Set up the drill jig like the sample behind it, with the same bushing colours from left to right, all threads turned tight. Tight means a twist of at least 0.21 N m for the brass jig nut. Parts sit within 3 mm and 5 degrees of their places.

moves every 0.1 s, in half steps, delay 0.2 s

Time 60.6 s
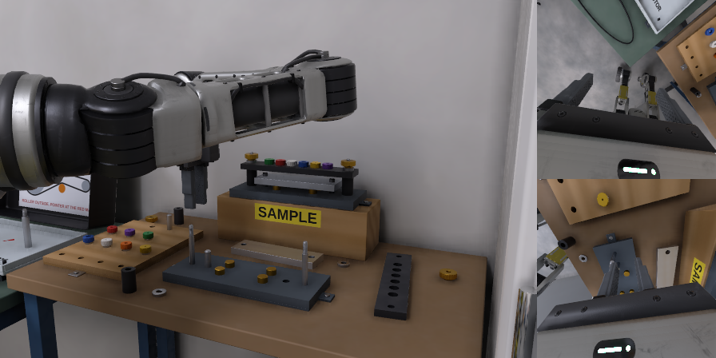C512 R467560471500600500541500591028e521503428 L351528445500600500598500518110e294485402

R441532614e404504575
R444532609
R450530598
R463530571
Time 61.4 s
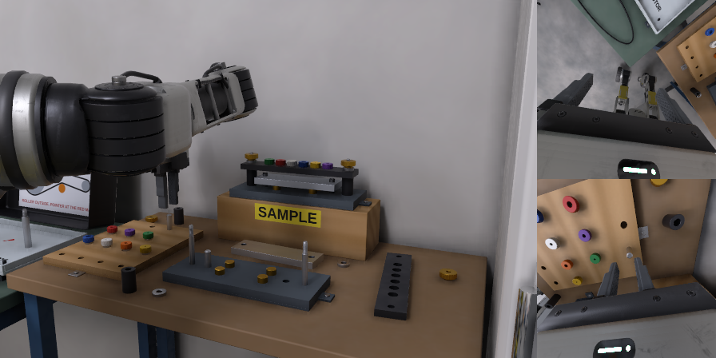C512 R445572514500600499541501591028e484507455 L351528445500600500598500518110e294485402

hold
R500518500
R499534502
R500542500
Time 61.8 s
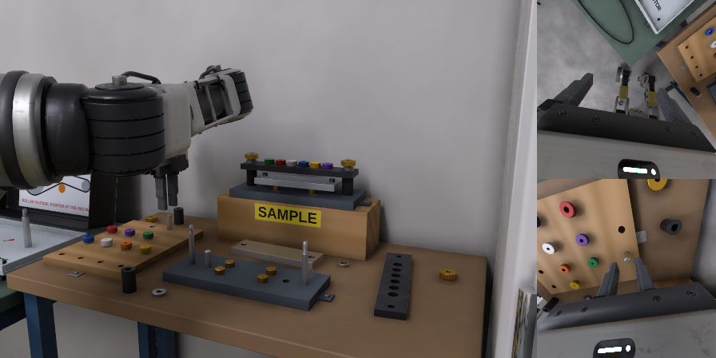C512 R444573515500600500541500591028e483508456 L351528445500600500598500518110e294485402

R500536500
R500522500
R500510500
hold
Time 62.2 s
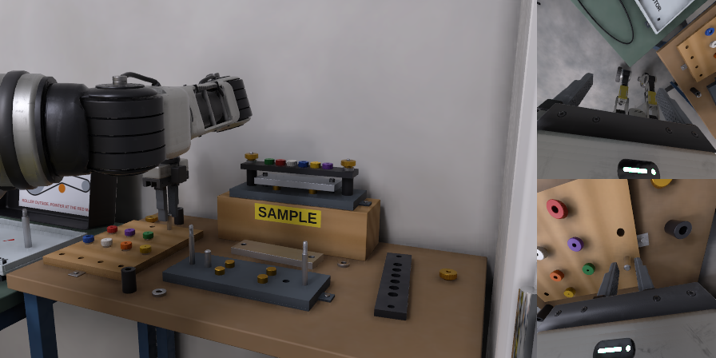C512 R444580516500600500541500591028e482511456 L351528445500600500598500518110e294485402

hold
R500500500500500500472
hold
hold
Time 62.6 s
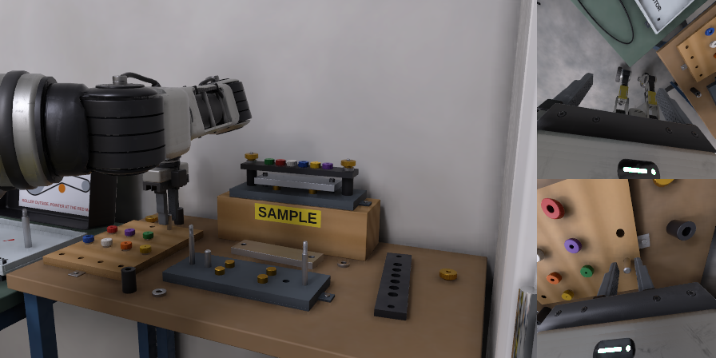C512 R444582516500600500541500591028e482512456 L351528445500600500598500518110e294485402

hold
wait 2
R500478500
R504452497
R518424480
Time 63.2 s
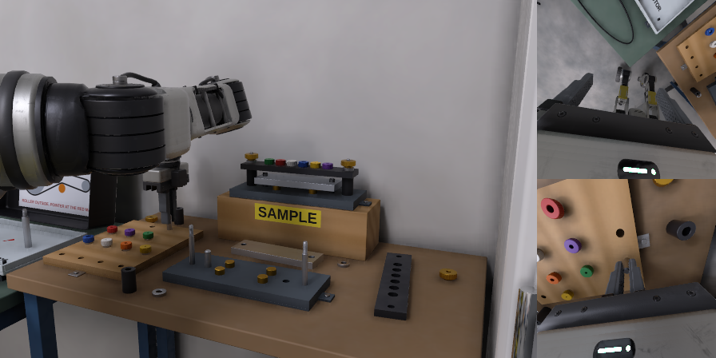C512 R444582516500600500541500591011e482512456 L351528445500600500598500518110e294485402

R537418459
R559446435
R574486415
R584508407e606496428
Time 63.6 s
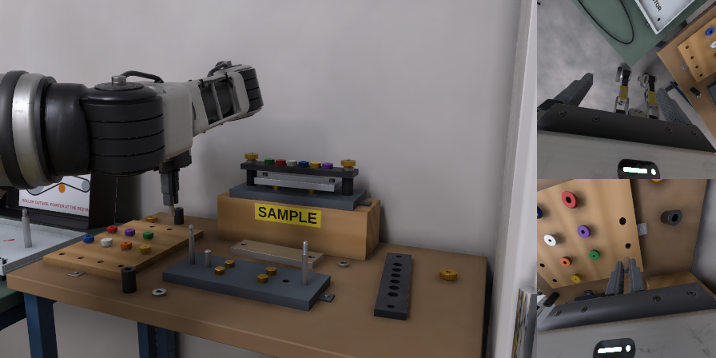C512 R448568511500600500541500591011e490505453 L351528445500600500598500518110e294485402

R585512405e599502420
R583512404e591512414
R584514407e584518407
R585514405
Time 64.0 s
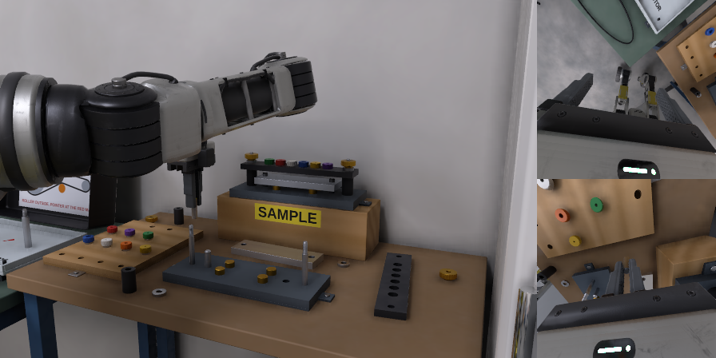C512 R464567493500600500541500591011e512504439 L351528445500600500598500518110e294485402

R584512407
R584514407
R584512407
R584512407
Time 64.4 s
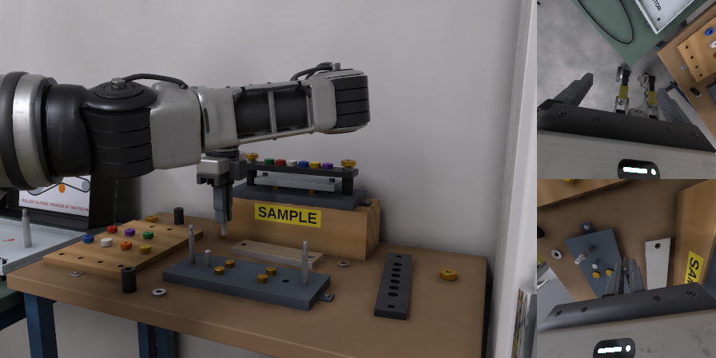C512 R482569473500600500541500591011e528509417 L351528445500600500598500518110e294485402

R581512408
R575514414e506544378
R566516427e495538397
R542522453
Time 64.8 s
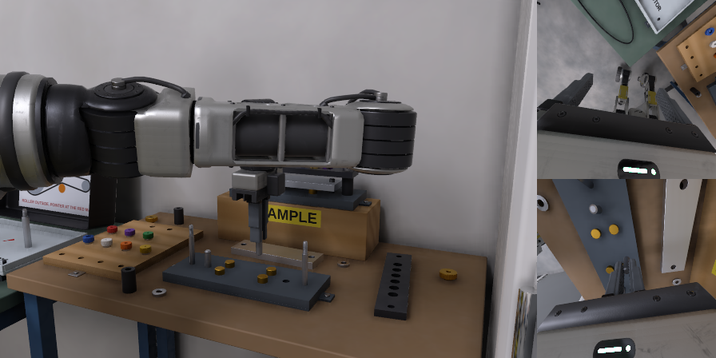C512 R499572453500600500541500591011e535518391 L351528445500600500598500518110e294485402

R523524476
R508516493
hold
hold
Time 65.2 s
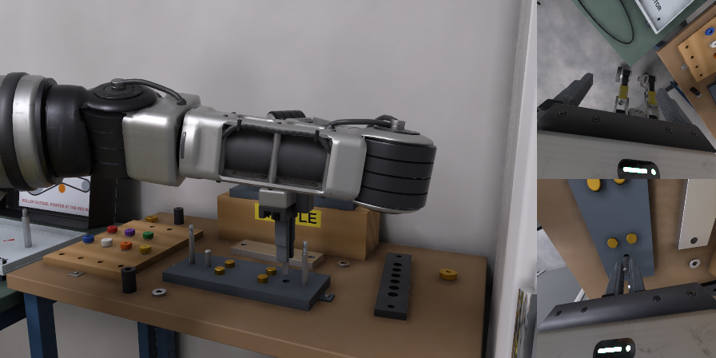C512 R509576442500600500541500591011e534524375 L351528445500600500598500518110e294485402

hold
R498502499
R498504499
R500506500
R500508500
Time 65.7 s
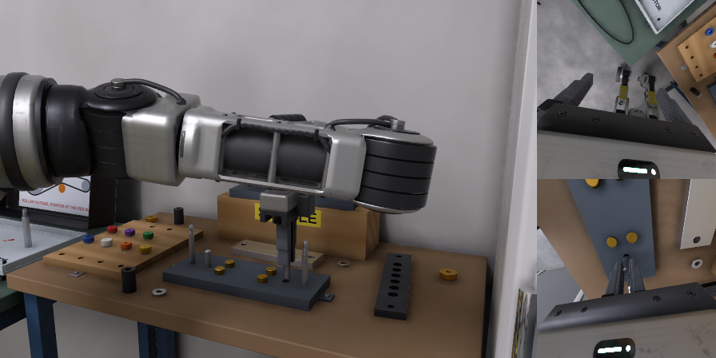C512 R509577442500600500541500591011e534524375 L351528445500600500598500518110e294485402

R500508500
R500508500
R500506500
hold
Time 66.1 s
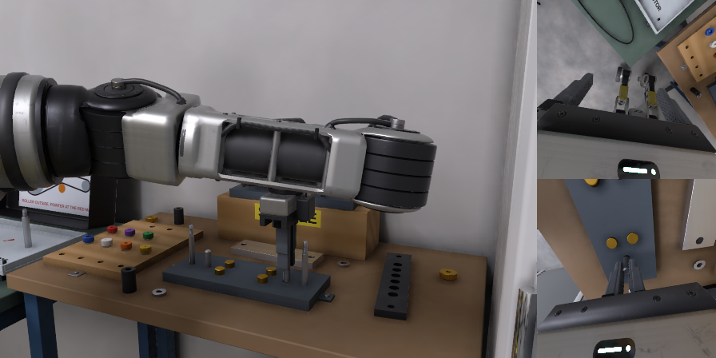C512 R509579442500600500541500591011e534523375 L351528445500600500598500518110e294485402

hold
R503510499
R503516499
R503520499
R504522497
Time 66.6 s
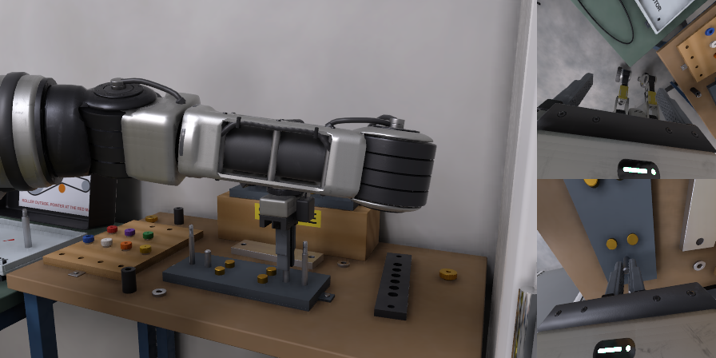C512 R509579442500600500541500591011e534523374 L351528445500600500598500518110e294485402

R504524497500500500500
R504524497
R501512498
R500498500498502499512
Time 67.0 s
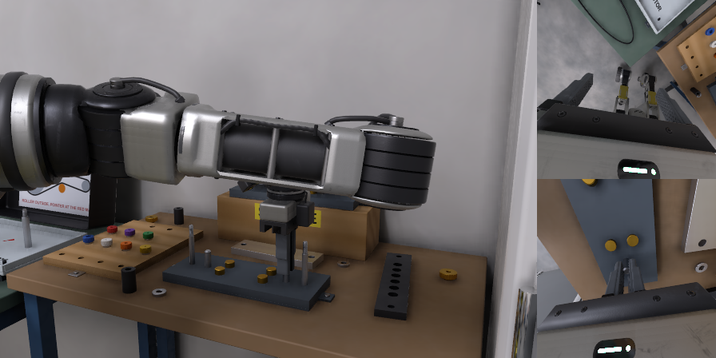C512 R509581442500600501541500591011e534523374 L351528445500600500598500518110e294485402

R500496500
hold
hold
R500496500
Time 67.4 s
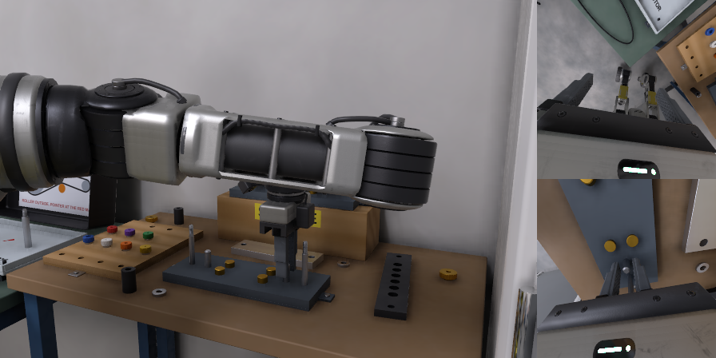C512 R509582442500600500541500591023e534523375 L351528445500600500598500518110e294485402

R500486500e499508497
R500472500
R500468500
R500470500
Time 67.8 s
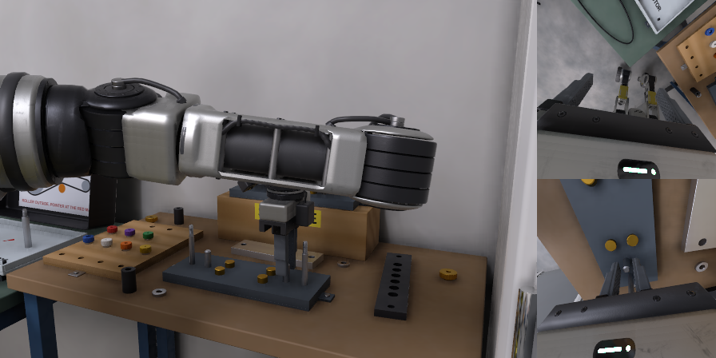C512 R509580442500600500541500591023e534523374 L351528445500600500598500518110e294485402

R500482500
hold
hold
R500500500500500500477
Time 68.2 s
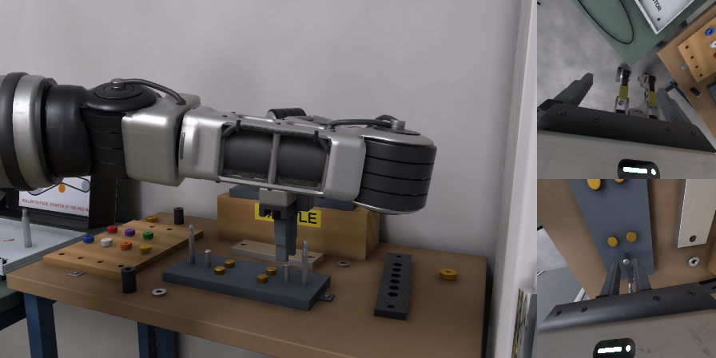C512 R509574442500600500541500591023e534524375 L351528445500600500598500518110e294485402

hold
hold
hold
R500502500
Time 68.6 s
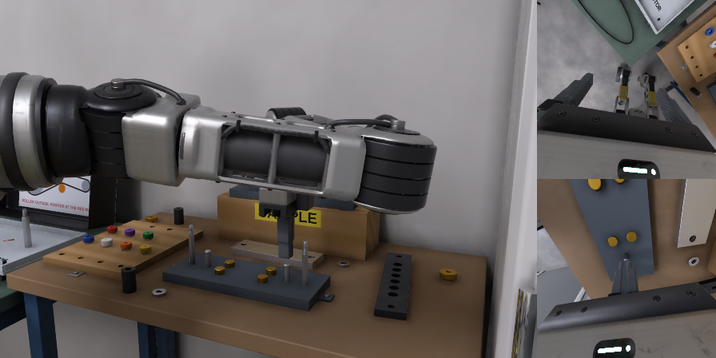C512 R509574442500600500541500591000e534524375 L351528445500600500598500518110e294485402

R500508500
R500514500
R501518498
R503520499
R504520497
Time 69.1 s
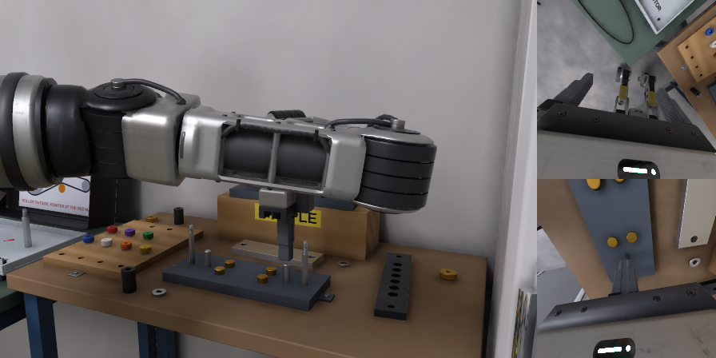C512 R509576442500600500541500591000e534523375 L351528445500600500598500518110e294485402

R504524497
R504528497
R506530497
hold
